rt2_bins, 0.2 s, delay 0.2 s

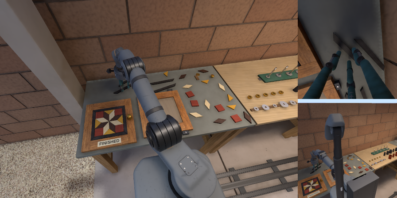R 723 218 34, 13 5 -99, 88 46 14, 45. Base. Head -10 52. Camera 13 156 768, 61 -11 -79, -17 -99 0

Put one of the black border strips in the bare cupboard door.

0 128 128 125 128 128 128 166 128 128 128 128 128
